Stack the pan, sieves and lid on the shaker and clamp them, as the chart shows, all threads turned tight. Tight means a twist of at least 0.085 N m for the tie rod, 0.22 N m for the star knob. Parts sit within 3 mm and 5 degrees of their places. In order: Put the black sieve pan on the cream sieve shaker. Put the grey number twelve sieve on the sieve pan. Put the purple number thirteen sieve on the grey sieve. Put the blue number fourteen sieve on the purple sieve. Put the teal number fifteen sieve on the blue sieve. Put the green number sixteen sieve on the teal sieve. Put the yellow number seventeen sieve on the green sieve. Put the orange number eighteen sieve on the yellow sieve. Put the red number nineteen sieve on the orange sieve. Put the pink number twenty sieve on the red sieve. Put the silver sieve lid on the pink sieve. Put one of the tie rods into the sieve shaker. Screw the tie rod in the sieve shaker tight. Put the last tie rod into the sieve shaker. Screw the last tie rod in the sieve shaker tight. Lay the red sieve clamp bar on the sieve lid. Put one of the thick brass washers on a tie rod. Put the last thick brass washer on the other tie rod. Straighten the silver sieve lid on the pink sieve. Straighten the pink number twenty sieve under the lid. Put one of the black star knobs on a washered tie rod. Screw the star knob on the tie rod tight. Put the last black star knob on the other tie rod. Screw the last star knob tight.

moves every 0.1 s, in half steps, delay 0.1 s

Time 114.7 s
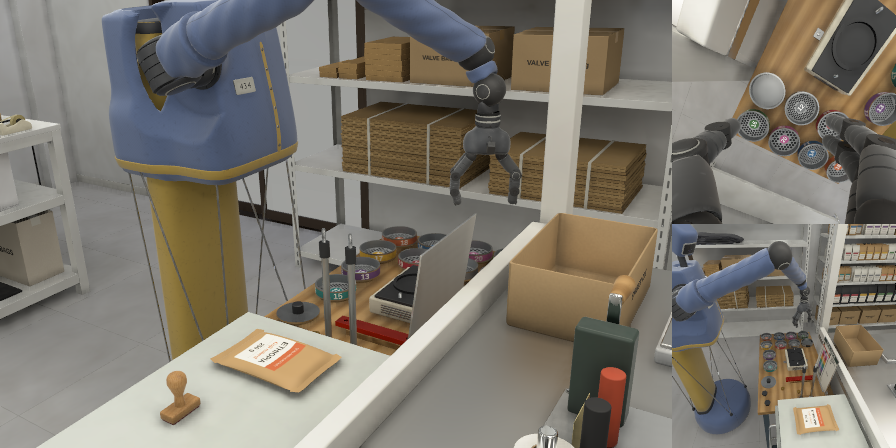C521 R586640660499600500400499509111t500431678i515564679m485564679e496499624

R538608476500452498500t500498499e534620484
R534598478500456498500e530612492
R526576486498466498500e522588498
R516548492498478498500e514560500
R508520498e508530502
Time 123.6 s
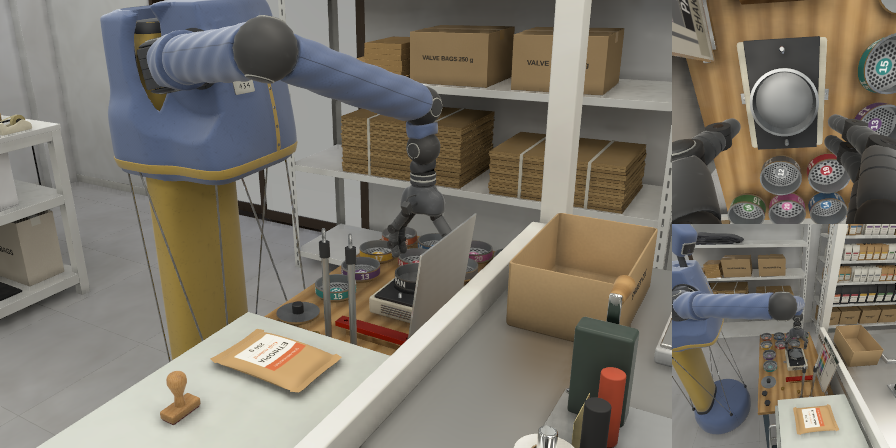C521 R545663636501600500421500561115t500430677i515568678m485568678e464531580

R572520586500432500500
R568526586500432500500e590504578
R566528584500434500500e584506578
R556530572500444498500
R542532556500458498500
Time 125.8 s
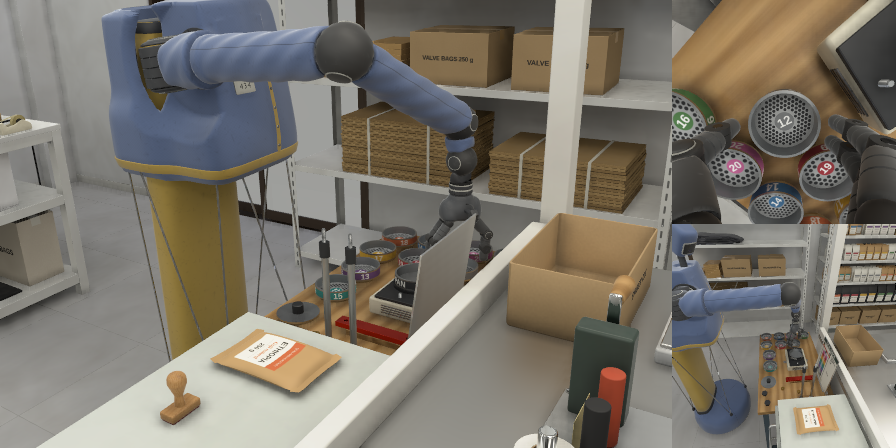C521 R571682667500600500402500478116t500430677i515568678m485568678e498539609

R500524504
R498514504
R498502504500498500500
hold
R500496502500500500500t500506500i500496500m500496500
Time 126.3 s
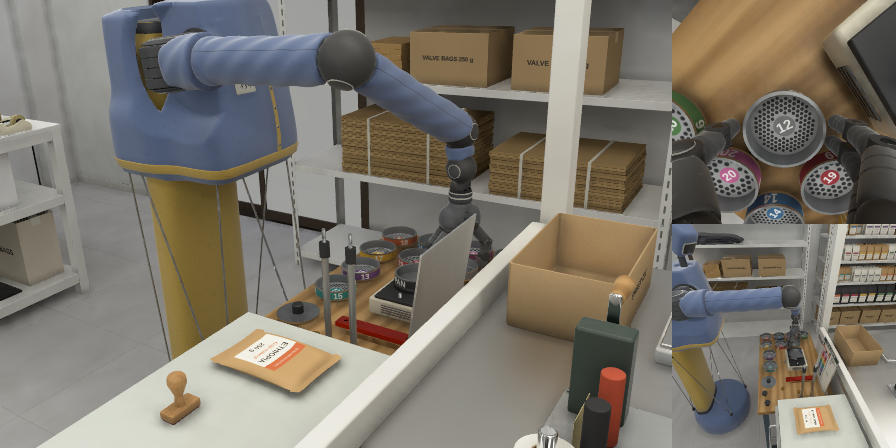C521 R571686667500600500403500478116t500430677i515568678m485568678e499543609

Rt500514500i500488500m500488500
R500498502i500488500
Rt500508500i500489500m500489500
Rt500498500i500497500m500497500
Rt500511500i500488500m500487500
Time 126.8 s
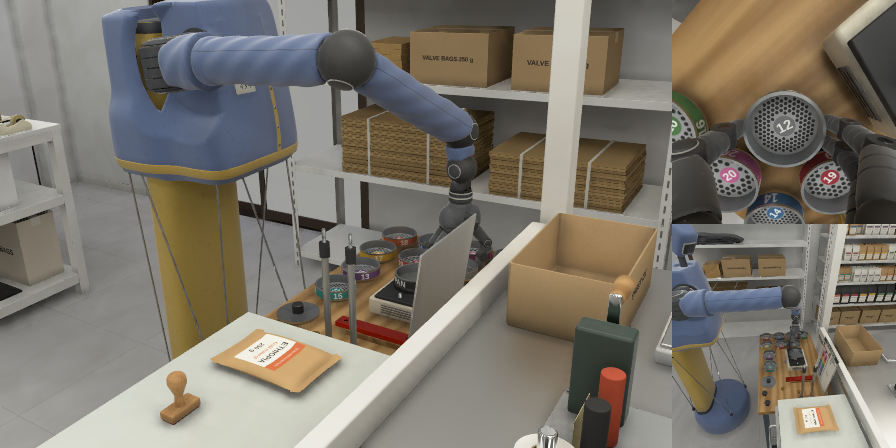C521 R571686667500600500402500478097t500439677i515559678m485559678e499543609

Rt500526499i500479499m500479499
Rt500531497i500477498m500476498
Rt500533496i500473497m500472497
Rt500535495
hold
Rt500533496m500473497
hold
R498494502t500531497i500475498m500474498
R500480502t500530497
R500462502500502500500m500475498e498474502
R494438496500508500500
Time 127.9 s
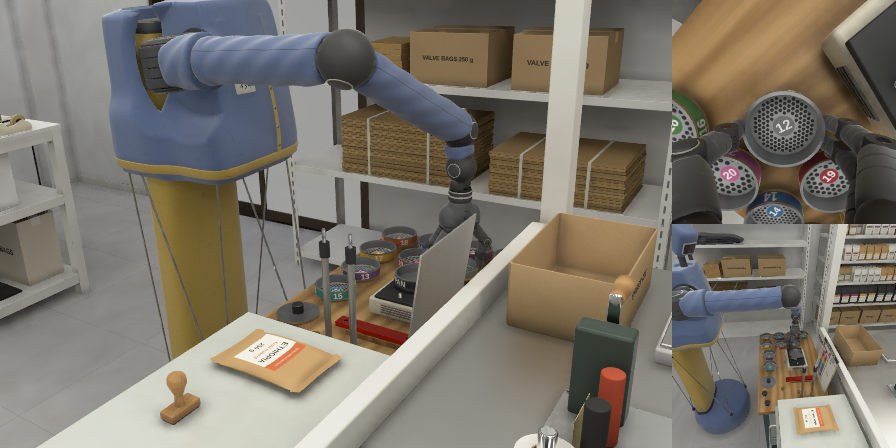C521 R571685667500600500402500478094t500440677i515556678m485557678e498542609

R486424484500518500500
R474428466500536500500
R462444452500550500500
R458450444500558502500
R456452442500562502500
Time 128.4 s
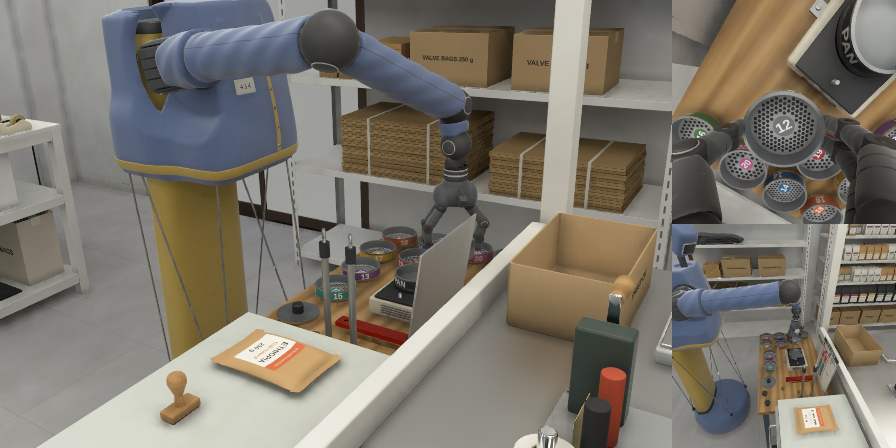C521 R566668660501600500400501503094t500440677i515556678m485557678e489532600

R454458440500564500500e440490448
R454464440498564500500
R458474444498562502500
R462486450500556502500
R470494462500542500500
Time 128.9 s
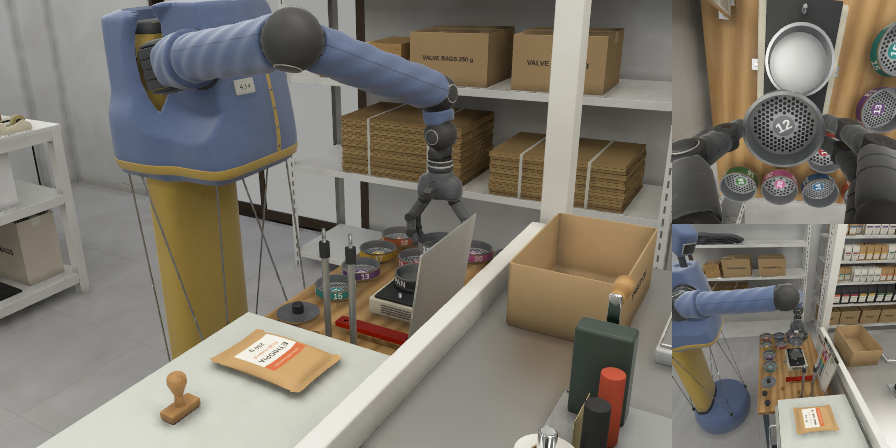C521 R554658643501600500419501559094t500440677i515556678m485557678e472530586

R480496476500526500500
R490496490500512502500
hold
hold
R500498502498500500500
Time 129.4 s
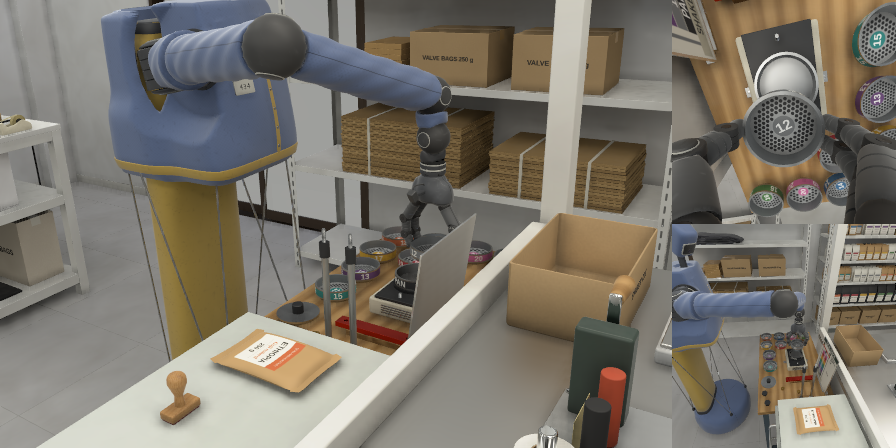C521 R549658636500600500435500576094t500440677i515556678m485557678e466531581

hold
hold
hold
hold
R500496506
hold
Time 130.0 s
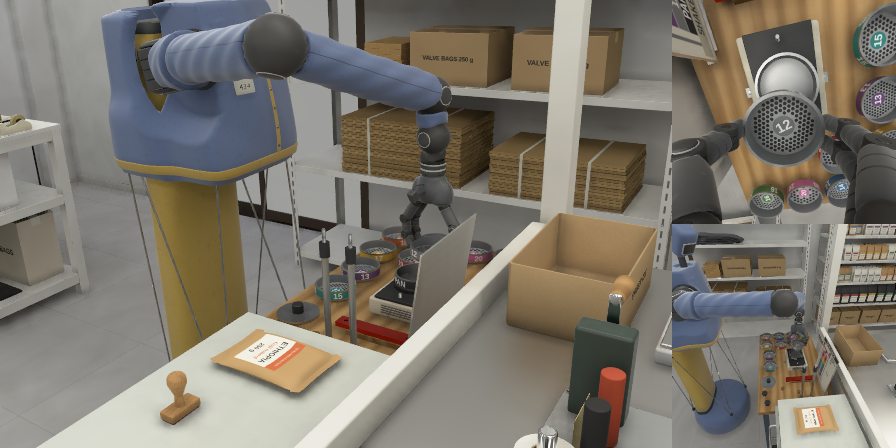C521 R549658636500600500435500576094t500440677i515556678m485557678e466531581

hold
hold
R486500494
R472506482
R458510468e458504472
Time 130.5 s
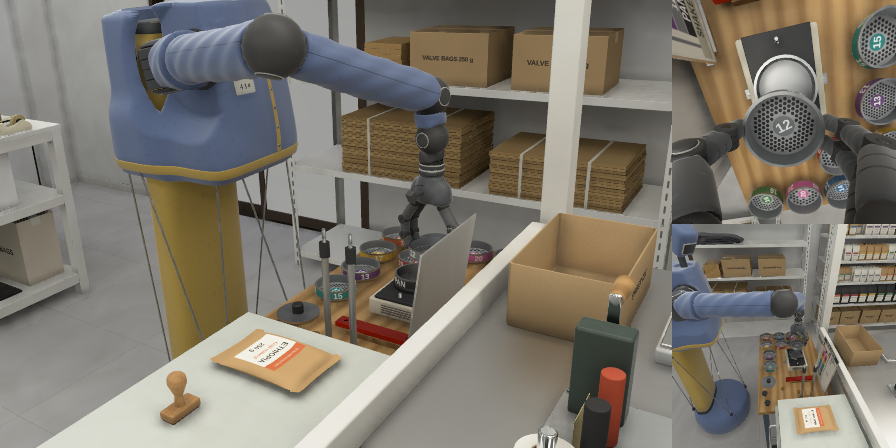C521 R547659635500600499435501576094t500440677i515556678m485557678e465531580

R454514464
R464516474
R480522488
R494522496
R500522502t500523499i500481499m500481499
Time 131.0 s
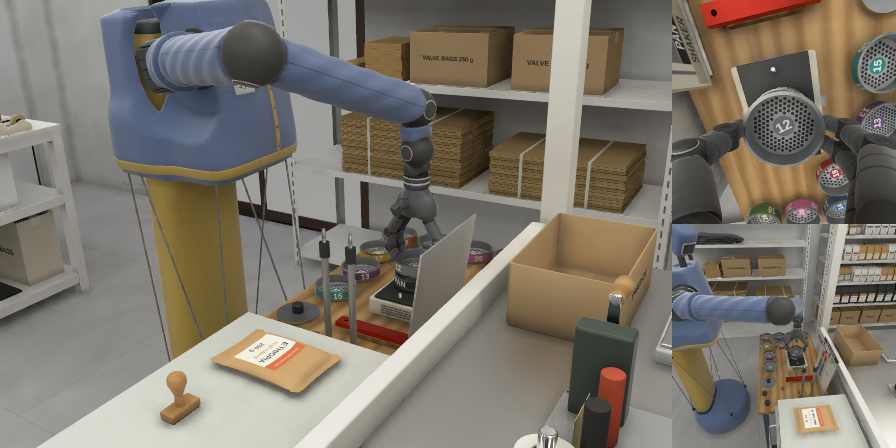C521 R539664628500600500435500576094t500440677i515556678m485557678e456534575

R500512504t500508500i500494500m500494500
R498502502t500499500i500501500m500501500
Rt500498500i500502500m500502500
Rt500497500i500503500m500503500
Rt500497500i500504500m500504500
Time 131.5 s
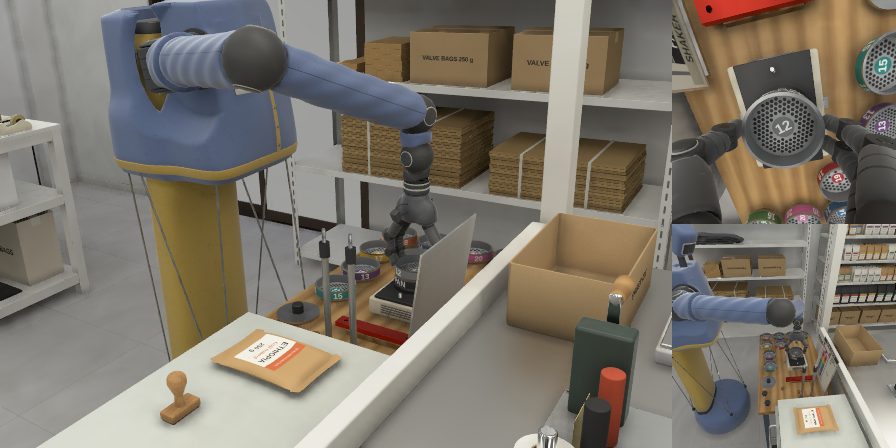C521 R539667628500600500435500576099t500437677i515558678m485559678e457536574

Rt500497500i500505500m500505500
Rt500499500m500503500
hold
hold
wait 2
R500480504t500495500i500505500m500505500
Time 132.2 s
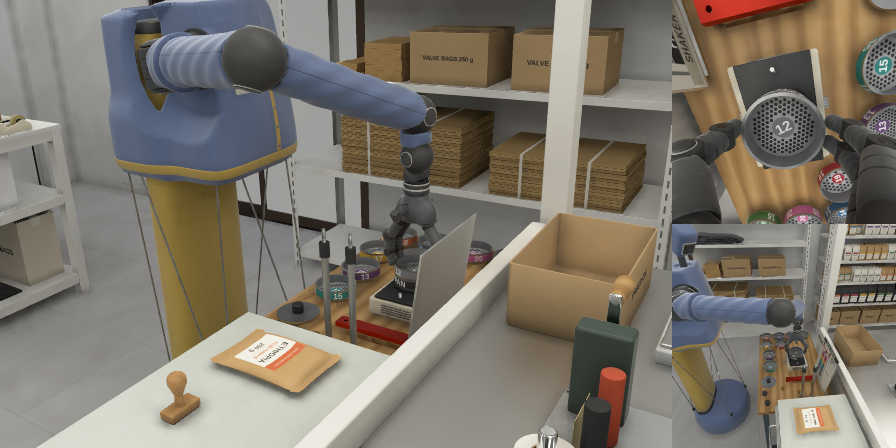C521 R539667628500600500435501576106t500435677i515563678m485563678e457536574

R498462506
R488448518e488468498
R476446534i500502500
R460462558
R444484580500502502500
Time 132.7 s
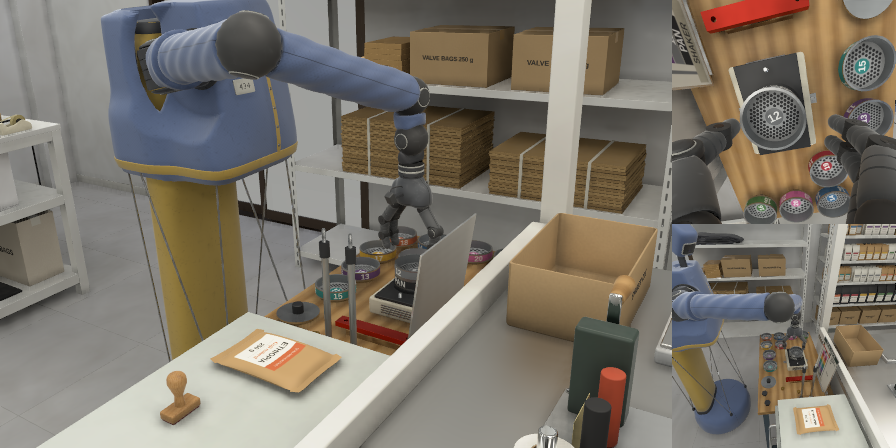C521 R535656633501600499435501576115t500430677i515568678m485568678e455529574

R436496592e510504504
R434502594e516508506
R436522592e526520510
R440542586502502500500e534534516
R444558580
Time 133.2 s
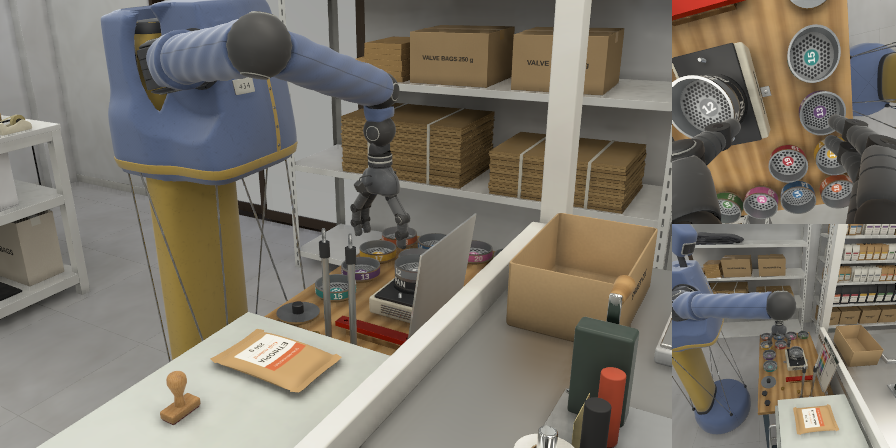C521 R518659657501600499436501577116t500430677i515568678m485568678e459530577

R450564570
R462560554
R474548538
R482532524
R488522514
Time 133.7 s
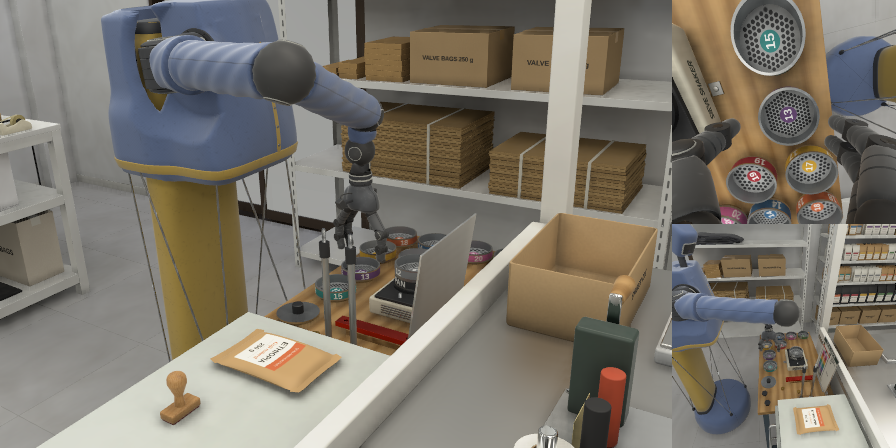C521 R508675672500600500436500577116t500430677i515568678m485568678e469544582

R494524508
R498528506e502520500
R500518504
hold
hold
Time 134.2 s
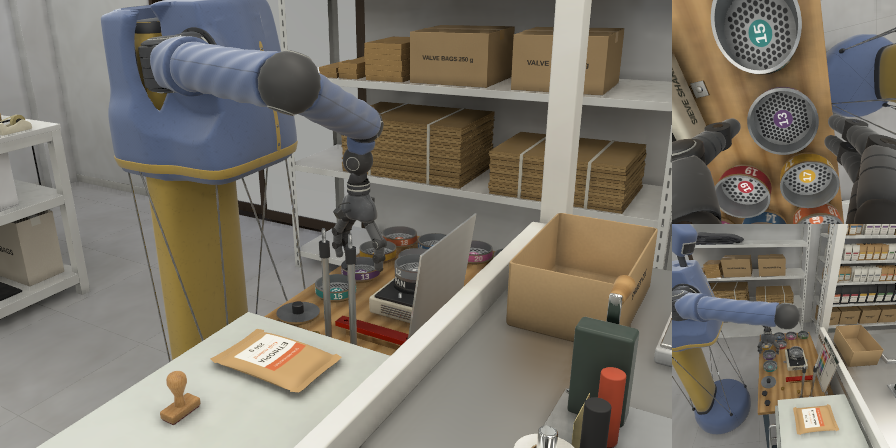C521 R507681673500600500436500577116t500430677i515568678m485568678e471549583

hold
R500498502
hold
R500500502
hold
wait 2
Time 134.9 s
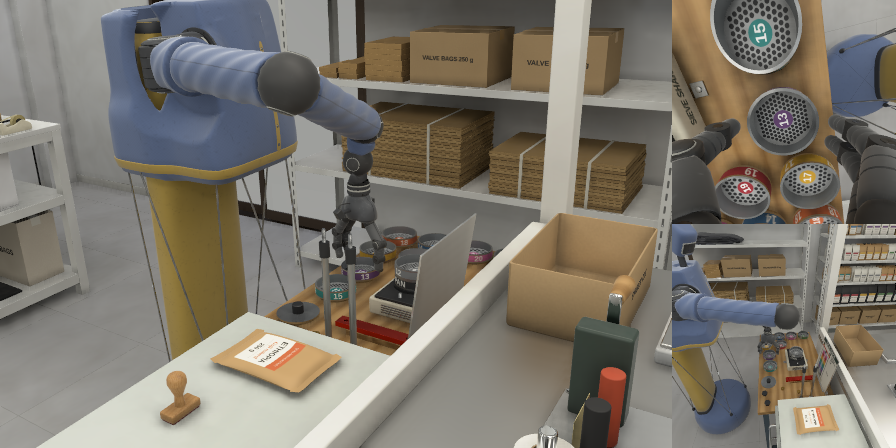C521 R507681673500600500436500577116t500430677i515568678m485568678e471549583

R500508500
R502520498
R500524498
R500520500
R500512502
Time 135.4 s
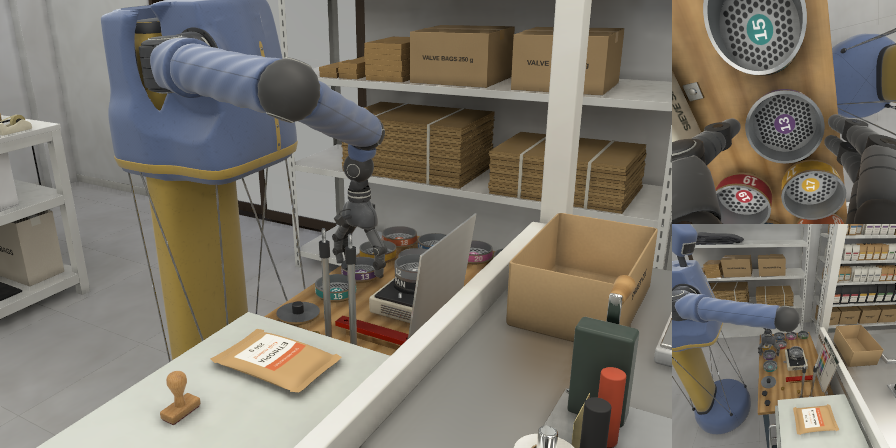C521 R507685672500600500436500577116t500430677i515568678m485568678e471552582

hold
hold
Rt500506500i500496500m500496500
Rt500513500i500489500m500488500
Ri500488500m500488500
Rt500508500i500489500m500489500
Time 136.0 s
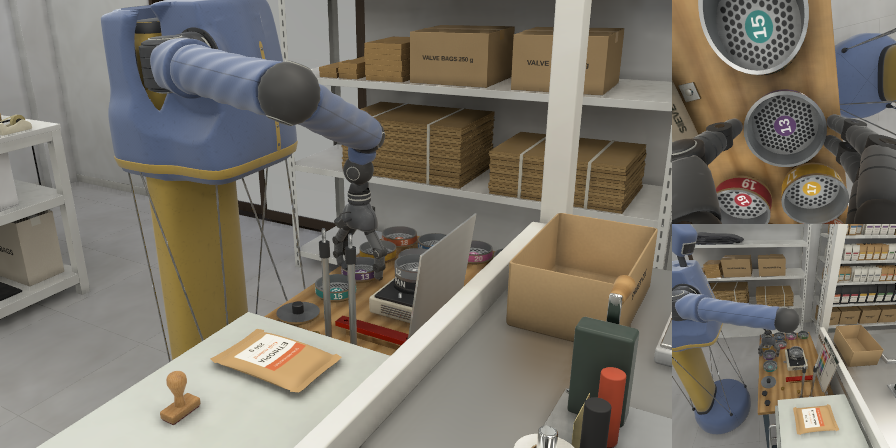C521 R507686672500600500436500577106t500436677i515564678m485564678e471554582

Rt500498500i500497500m500497500
Rt500512500i500488500m500488500
Rt500526498i500480499m500480499
Rt500531497i500477498m500477498
Rt500533496i500472497m500473497
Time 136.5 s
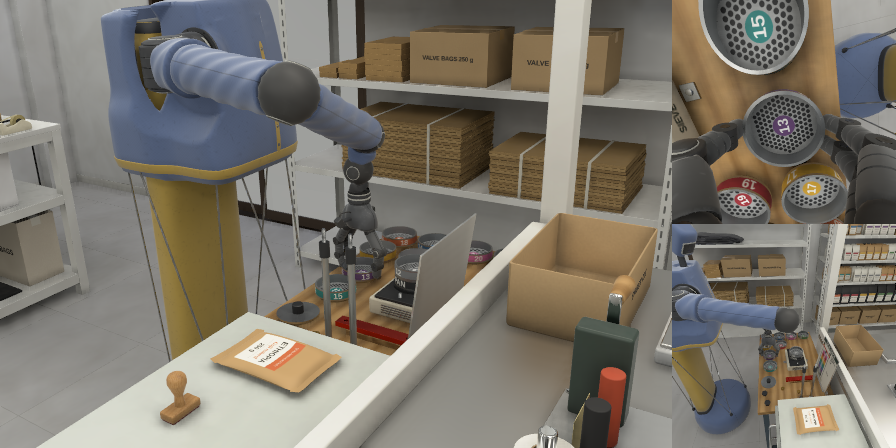C521 R507686672501600500436500577095t500440677i515558678m485557678e471554582

Rt500535495m500472497
hold
Rt500533496i500473497m500474497
Rt500531496i500474497
R500494502t500530497i500475498m500475498
R500478502
R502458502m500476498
R510434494t500529497
R524416480e480432492
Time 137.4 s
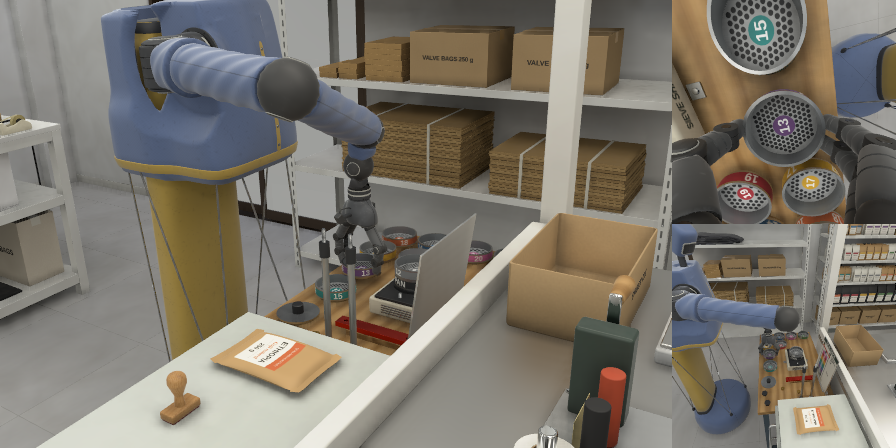C521 R507682672501600500436500577094t500440676i515557678m485556678e471551582

R548414462e474426490
R566420448
R574426440
R578430436
R582444432498498500500e488464500
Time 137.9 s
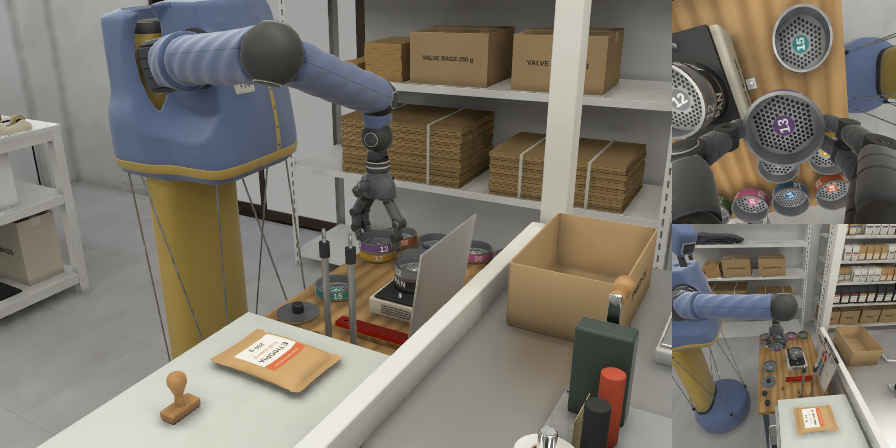C521 R521661661500600501436500577094t500440676i515557678m485556678e464533579

R586460432e498470506
R586476432
R580488434
R562494450
R540496468498498500500
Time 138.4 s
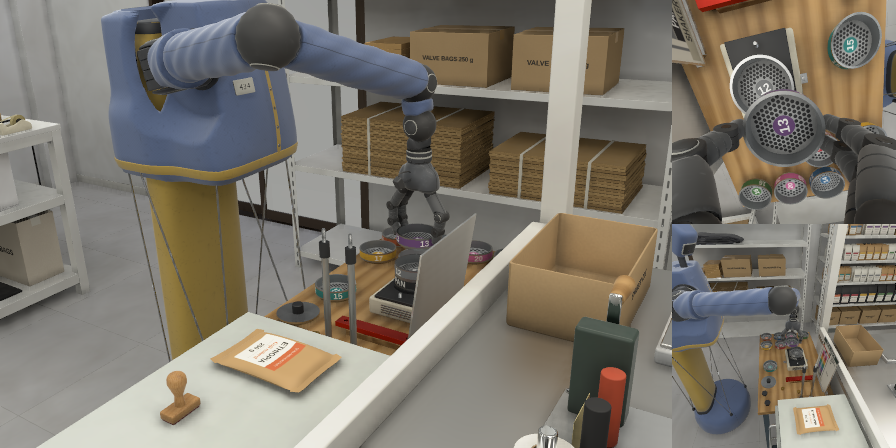C521 R543652641500600501435499576094t500440676i515557678m485556678e463527580

R518496486
R504496498498500498500
hold
hold
hold
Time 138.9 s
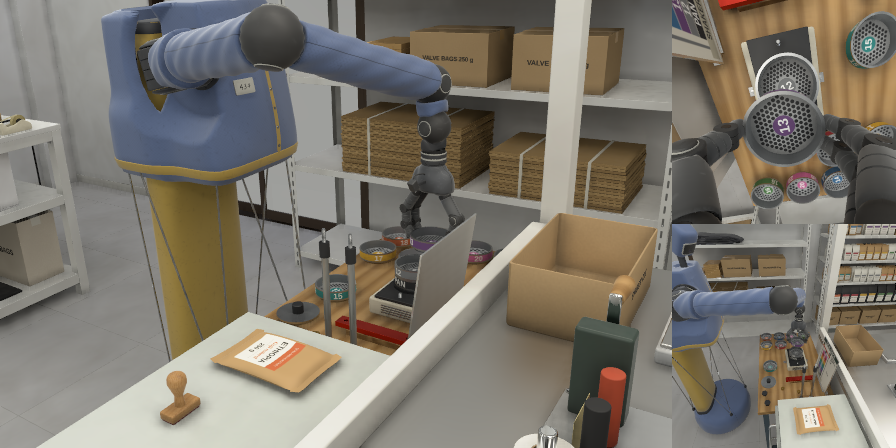C521 R549652636500600500435500576094t500440676i515557678m485556678e465527581

hold
R488500494
R474506484e476502484
R460510470e460502474
R454514466
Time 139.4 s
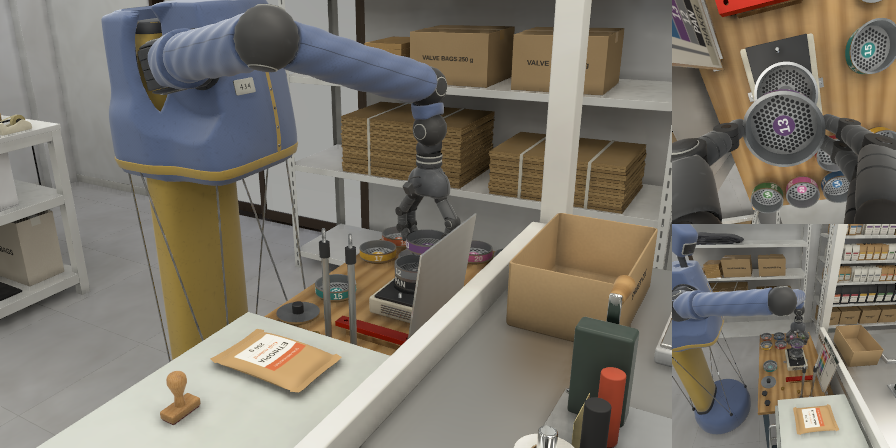C521 R545653633500600500435500576094t500440676i515557678m485556678e462527579

R464518474
R480522488
R494522498
R498522502t500522499i500482499m500482499
R500512504t500507500i500494500m500494500
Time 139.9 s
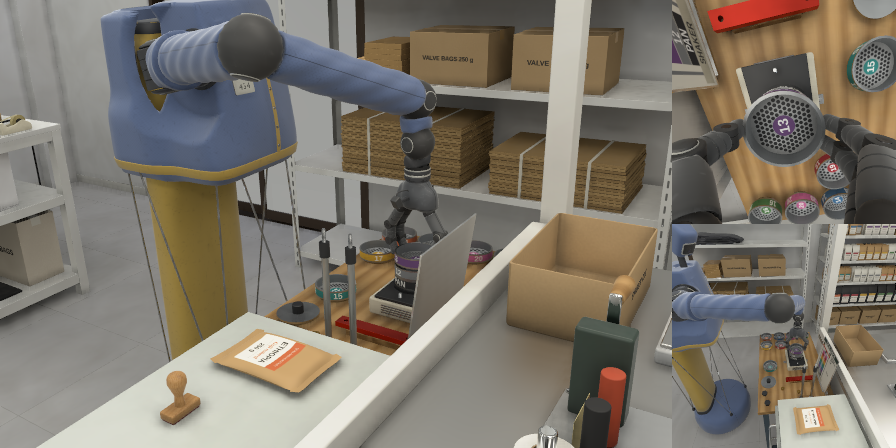C521 R539659628500600500435500576094t500440676i515557678m485556678e455531575

Rt500499500i500501500m500501500
Rt500498500i500502500m500502500
Rt500498500i500503500m500503500
Rt500497500i500504500m500504500
Rt500496500i500505500m500505500
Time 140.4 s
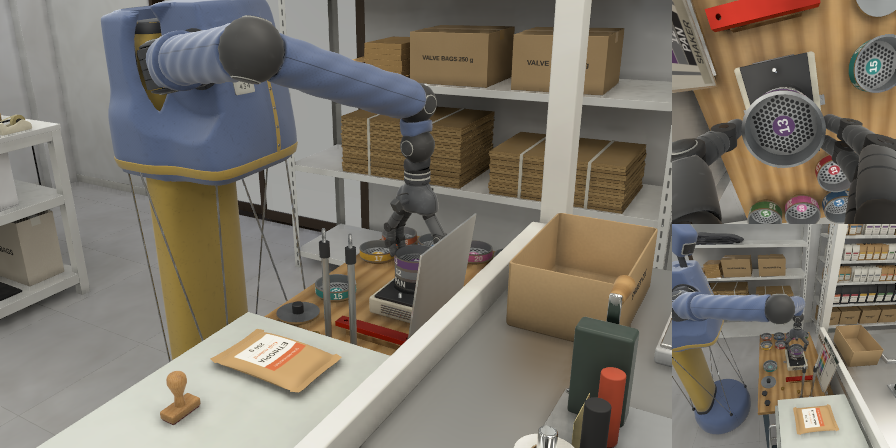C521 R539661628500600500435500576101t500437676i515560678m485559678e456532575

Rt500498500i500503500
hold
hold
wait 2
R500480504t500496500i500505500m500505500
R500462508500502500500
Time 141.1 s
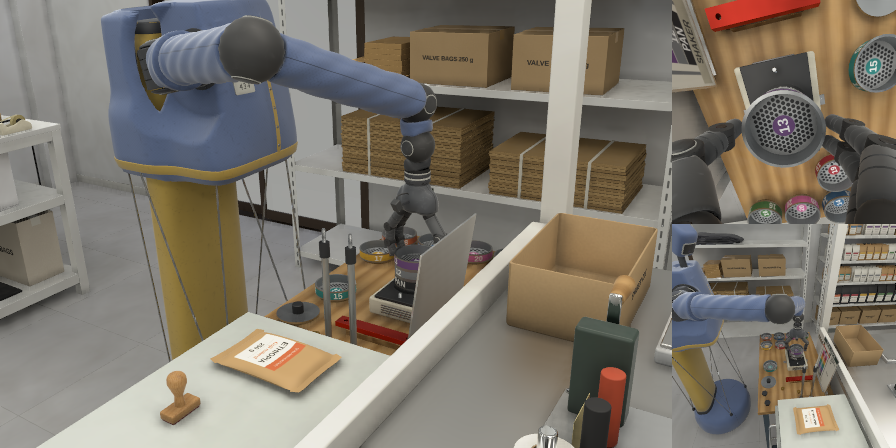C521 R539660628500600500435500576107t500434676i515564678m485563678e456532575

R504448522500504500500t500496500
R510448542500508500500e518472516
R522462574500514500500
R528484598500520500500
R530510612500522502500e582488558
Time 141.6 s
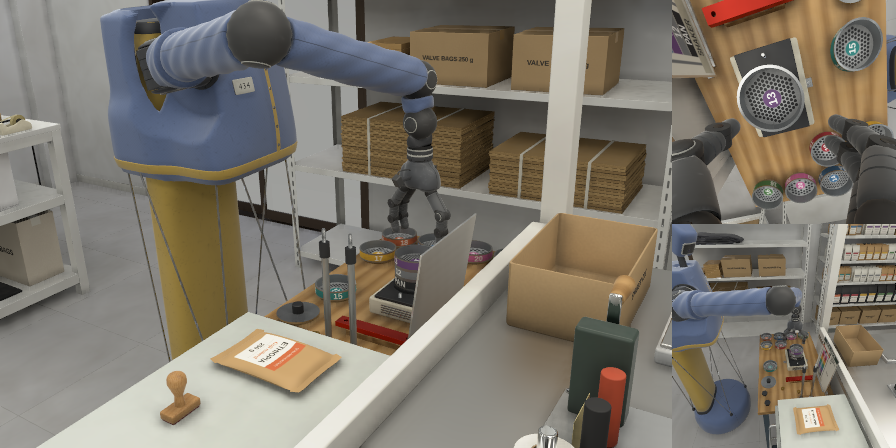C521 R542649640501600500441500581116t500430676i515568678m485568678e460525578

R532522612500522500500e588486568
R532530610500522500500e582512562
R528538608500522500500
R528540606500522498500
R528540606500522498500
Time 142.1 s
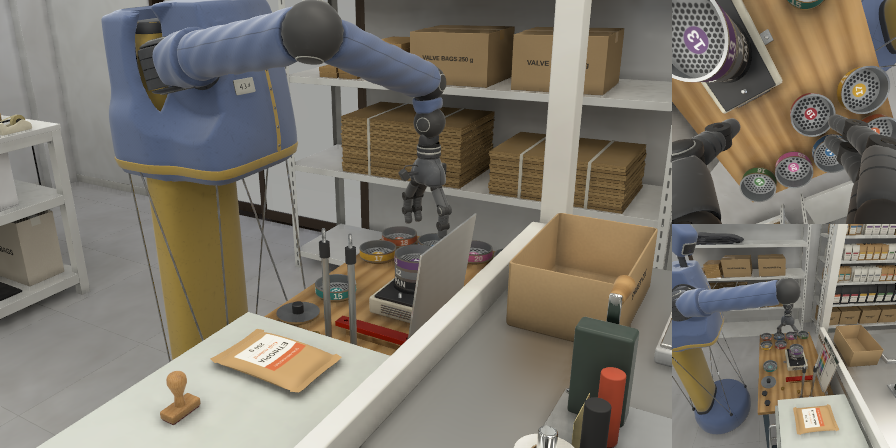C521 R551658670500600499460500592116t500430676i515568678m485568678e483527595

R530540608500522498500e570546566
R530540608500522498500e568544572
R528540606500520500500e564546574
R526540600500520500500e556548570
R522536582500516498500
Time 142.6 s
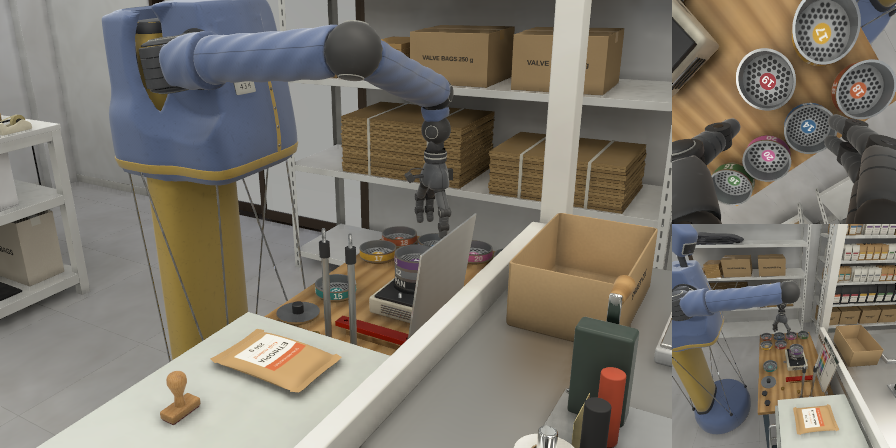C521 R559669698499600499480500598116t500430676i515568678m485568678e503539615

R516530560500510498500
R510520536502506498500
R504516520502504498500
R500522510
R500530506
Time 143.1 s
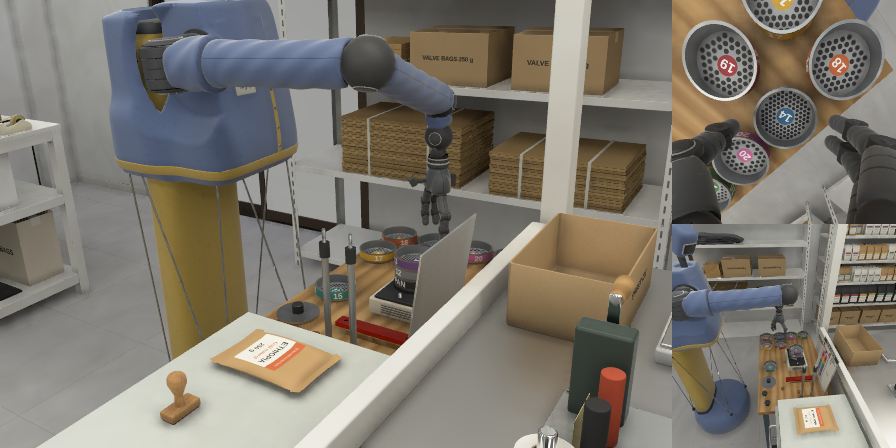C521 R563677710500600500488500599116t500430676i515568678m485568678e510548626

R500520504
hold
hold
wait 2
R498510502
R498524500
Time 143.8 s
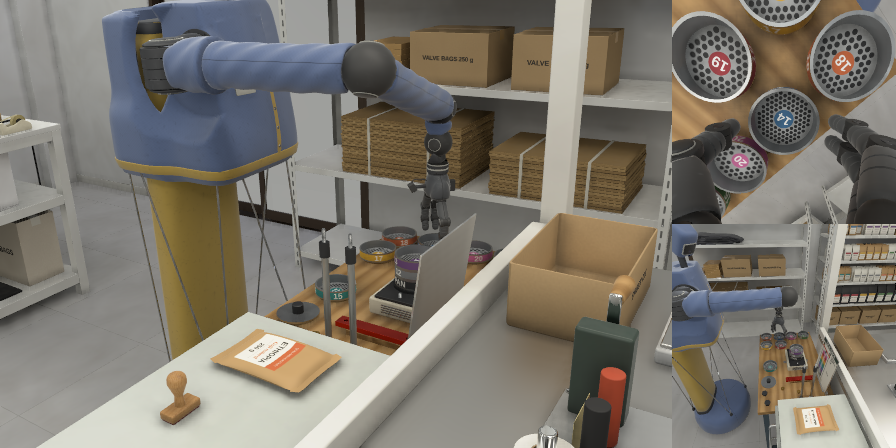C521 R563680710500600500488500599116t500430676i515568678m485568678e511551626

R498528500
R500522502
R498512502
R498502502
hold
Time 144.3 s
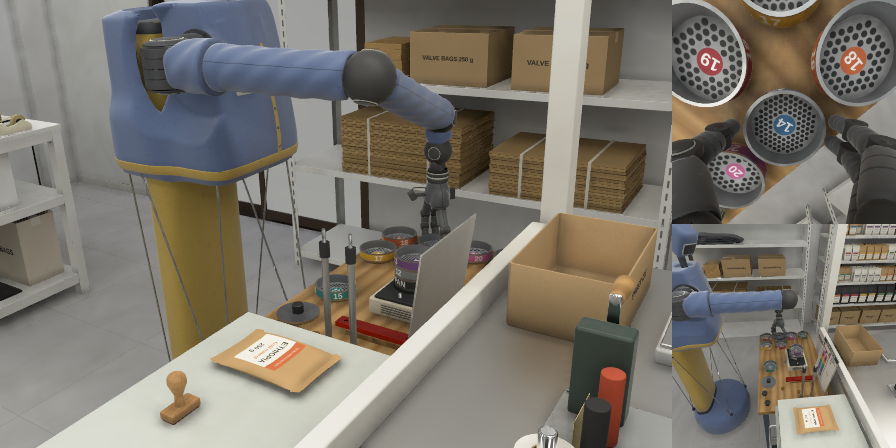C521 R562686710500600500488500599116t500430676i515568678m485568678e511555627

Rt500508500i500496500m500496500
Rt500515500i500488500m500488500
Ri500488500m500488500
Rt500507500i500489500m500489500
Rt500499500i500497500m500498500
